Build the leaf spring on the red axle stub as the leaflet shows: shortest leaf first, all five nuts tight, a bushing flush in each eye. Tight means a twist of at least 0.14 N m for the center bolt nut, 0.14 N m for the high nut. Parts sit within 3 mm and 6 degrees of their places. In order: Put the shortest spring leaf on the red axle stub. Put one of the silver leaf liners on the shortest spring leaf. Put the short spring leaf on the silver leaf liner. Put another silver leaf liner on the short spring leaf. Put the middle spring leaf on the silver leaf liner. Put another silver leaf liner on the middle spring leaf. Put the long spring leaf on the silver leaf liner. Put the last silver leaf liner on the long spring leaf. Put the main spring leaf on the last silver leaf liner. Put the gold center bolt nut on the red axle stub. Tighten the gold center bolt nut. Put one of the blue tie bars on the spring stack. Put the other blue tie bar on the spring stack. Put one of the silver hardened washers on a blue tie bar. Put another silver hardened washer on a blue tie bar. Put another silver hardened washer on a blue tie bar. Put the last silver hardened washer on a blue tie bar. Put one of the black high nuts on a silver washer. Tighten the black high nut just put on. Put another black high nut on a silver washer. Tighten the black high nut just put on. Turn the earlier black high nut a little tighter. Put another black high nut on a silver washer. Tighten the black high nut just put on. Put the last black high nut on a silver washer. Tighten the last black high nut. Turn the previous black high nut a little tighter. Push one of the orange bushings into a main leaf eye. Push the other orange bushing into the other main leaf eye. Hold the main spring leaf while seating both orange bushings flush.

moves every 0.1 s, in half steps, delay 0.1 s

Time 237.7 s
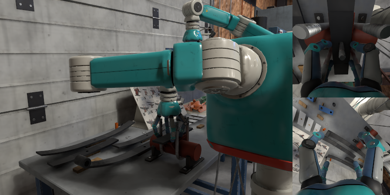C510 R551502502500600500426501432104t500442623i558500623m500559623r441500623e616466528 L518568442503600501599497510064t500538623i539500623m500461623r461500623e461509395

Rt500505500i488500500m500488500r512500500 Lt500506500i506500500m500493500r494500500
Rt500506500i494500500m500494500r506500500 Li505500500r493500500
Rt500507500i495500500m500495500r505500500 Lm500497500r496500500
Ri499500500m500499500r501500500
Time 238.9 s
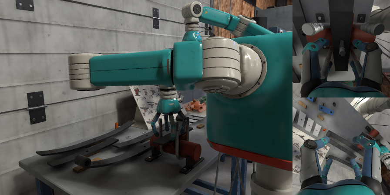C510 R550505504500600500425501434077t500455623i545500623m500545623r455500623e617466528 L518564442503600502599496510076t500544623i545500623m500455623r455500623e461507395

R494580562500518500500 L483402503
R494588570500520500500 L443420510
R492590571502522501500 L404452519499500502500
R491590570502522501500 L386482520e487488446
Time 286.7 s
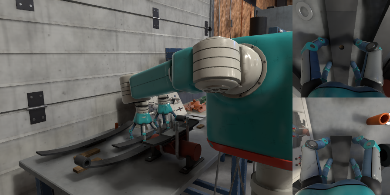C510 R523587537510599512511511401073t500457623i543500623m500543623r457500623e587514522 L493592500500600500600500509080t500547623i546500623m500453623r454500623e490523429

Lr499500500
hold
hold
hold
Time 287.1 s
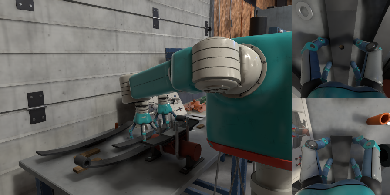C510 R523587537510599512511511401073t500457623i543500623m500543623r457500623e587514522 L493592500500600500600500509081t500547623i546500623m500453623r453500623e489523429

hold
L501490498
L501484498
hold
hold
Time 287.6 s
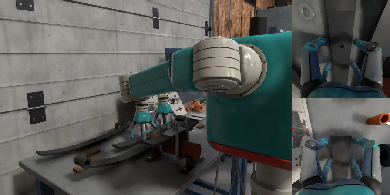C510 R523587537510599512511511401073t500457623i543500623m500543623r457500623e587514522 L493590500500600500600500509081t500547623i546500623m500453623r453500623e489523429

hold
Rt500505500i495500500m500495500r505500500 Lt500495500i495500500m500505500r505500500
hold
Rt500505500i495500500m500495500r505500500 Lt500495500i495500500m500505500r505500500
Rt500505500i495500500m500495500r500500501 Lt500495500i495500500m500505500r505500500
Rt500501500i499500500m500499500r501500500 Lt500495500i495500500m500505500r505500500
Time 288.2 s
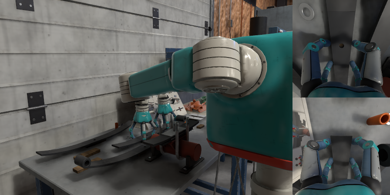C510 R523587537510599512511511401065t500461623i540500623m500539623r460500623e587514522 L493590500500600500600500509071t500542623i542500623m500458623r458500623e489522429

Rt500509498i487500498m500487498r514500497 Lt500495500i495500500m500505500r505500500
Rt500518494i475500492m500475492r527500491 L501496498t500501500i495500500m500505500r505500500
Rt500525491i466500486m500467486r534500486 Lt500499500i499500500m500501500r501500500
Ri468500487m500468487r533500487 Lt500489498i485500497m500514497r514500497
Rt500522492r532500488 Lt500478494i472500491m500528491r528500491
Rm500469488 Lt500473490i464500484m500536484r537500484
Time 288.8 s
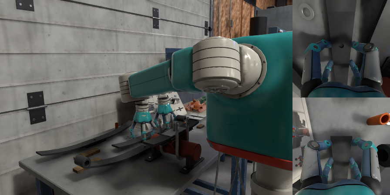C510 R523588537510599512511511401058t500464623i536500622m500536622r464500622e587514522 L493590500500600500600500509061t500537623i537500623m500463623r462500623e489522429

Lm500535485r535500485
Lm500534485
Li466500485
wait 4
L500494500
hold
hold
R501492498 L501490498
R501488498 L501486498
R501482498 L501480498
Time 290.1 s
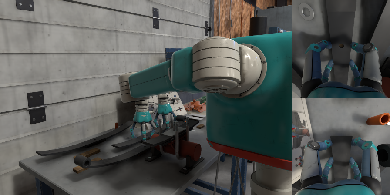C510 R523587537510599512511511401058t500464622i536500622m500536622r464500622e587514522 L493590500500600500600500509059t500536623i536500622m500464623r464500623e489522429

R502476497 L501472498
R505462494 L504458495
R507446488 L505438489
R511430475 L512422477
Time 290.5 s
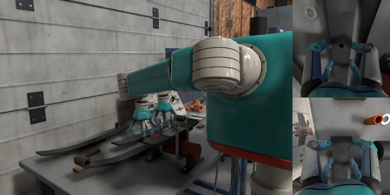C510 R524581536510599512511511401058t500464622i536500622m500536622r464500622e589509524 L493584499500600500600500509059t500536623i536500622m500464623r464500623e486518428

R517422463 L517416463
R522424449 L523420452
R527430440 L525426442
R530438432498500499500 L530432432
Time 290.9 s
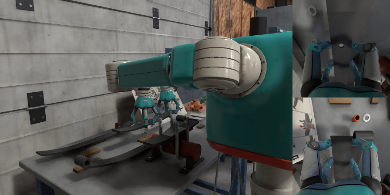C510 R527566527510599513511511401058t500464622i536500622m500536622r464500622e594498528 L497569491500600500600500509059t500536623i536500622m500464623r464500623e476510420

R532440429 L531434431
R532442429 L532438429
R533444428 L533440428
R533448425 L534442426
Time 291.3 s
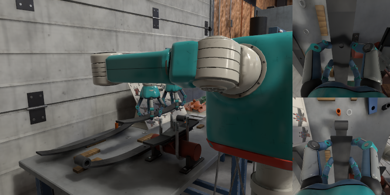C510 R533555514510599512511511401058t500464622i536500622m500536622r464500622e597492529 L503558478500600500600500509059t500536623i536500623m500464623r464500623e470505413

R533452425 L533446425498500499500
R535458422 L535454422
R535466419498500499500 L536462420
R535482422 L534478423
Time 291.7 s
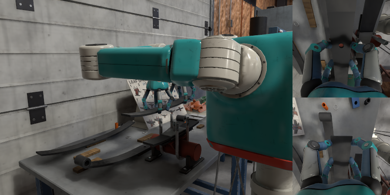C510 R542544496510599512510511401058t500464622i536500622m500536622r464500622e597484527 L511547459500600500600500508058t500536623i536500622m500464623r464500623e464499403

R533496428 L532492429
R525506442 L527502443
R520508455 L519506457
R514508471 L514504471
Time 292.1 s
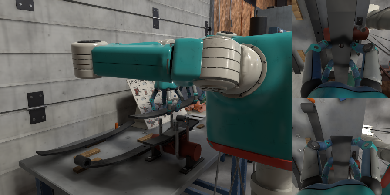C510 R547544483510599512510511401058t500464622i536500622m500536622r464500622e595483525 L516547446500600500600500508058t500536623i536500623m500464623r464500623e463499399

R509504482 L509500484
L505496494
hold
hold
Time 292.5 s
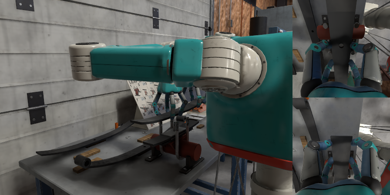C510 R549546479511599512510511401058t500464622i536500622m500536622r464500622e593484524 L518549442500600500600500508058t500536623i536500622m500464623r464500623e462500397

hold
hold
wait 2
R501504498 L503502500i466501485r534501485
R501514498 L503510500i466501485r534501485
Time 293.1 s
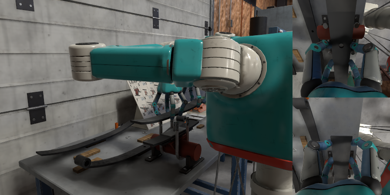C510 R549547479511599512510511401058t500464622i536500622m500536622r464500622e593484524 L518549442501600500600500508058t500536623i536500622m500464623r464500623e462501397

R501518498499498502500 L503514500i466501485r534501485
R500516497 L501512498502498501500i466501485r534501485
R501512498500498500500 L503508500i466501485r534501485
R501506498 L503504500i466501485m501534485r534501485
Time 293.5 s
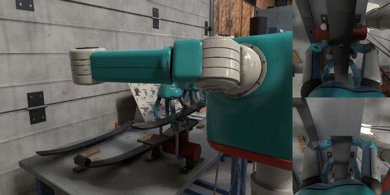C510 R549551479510599512511510401058t500464622i536500622m500536622r464500622e593486525 L518553442500600500600500509058t500536623i536500623m500464623r464500623e462503397

R501502498 Li466501485m501534485r534501485
Li466501485m501534485r534501485
Li466501485m501534485r534501485
Li466502485m501534485r534502485
L501494498i466502485m501534485r534502485
R502498497 L503496500i466502485m501534485r534502485
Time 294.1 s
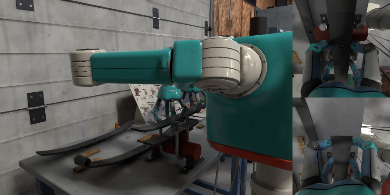C510 R549552479510599512511511401058t500464622i536500622m500535622r464500622e592487525 L518554442500600500600500509058t500536623i536500623m500464623r464500623e462504397

R502500497 L503496500i466502485m501534485r534502485
R501502498 L503498500i466502485m501534485r534502485
R501502498 L501498498i466502485m501534485r534502485
R502502497 L501500498i466502485m501534485r534502485
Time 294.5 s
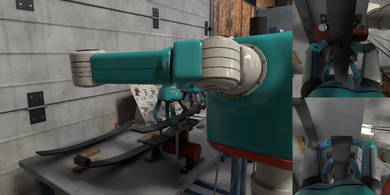C510 R549553479510599512511511401058t500464622i536500622m500536622r464500622e592488525 L518555442500600500600500509058t500536623i536500623m500464623r464500623e462505397

R502502497 L501500498i466502485m501534485r534502485
R501504498 L503500500i466502485m501534485r534502485
R501504498 L503498500i466502485m501534485r534502485
Li466502485m501534485r534502485
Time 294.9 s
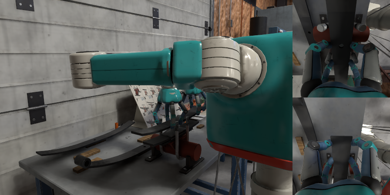C510 R549555479511599512511511401058t500464622i536500622m500536622r464500622e592489525 L518557442500600500600500509058t500536623i536500623m500464623r464500623e462506397

L501492498i466502485m501534485r534502485
Li466502485m501534485r534502485
Li466502485m501534485r534502485
R502498497 L503494500i466502485m501534485r534502485
R502508497 L503504500i466502485m501534485r534502485
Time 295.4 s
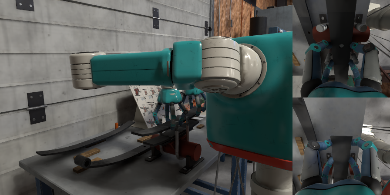C510 R549555479510599512511511401058t500464622i536500622m500536622r464500622e592489525 L518558442500600500600500509058t500536623i536500623m500464623r464500623e462506397

R502520497 L501516498i466502485m501534485r534502485
R500522497 L501518498i466502485m501534485r534502485
R501516498 L503512500i466502485m501534485r534502485
R502510497 L503508500i466502485m501534485r534502485
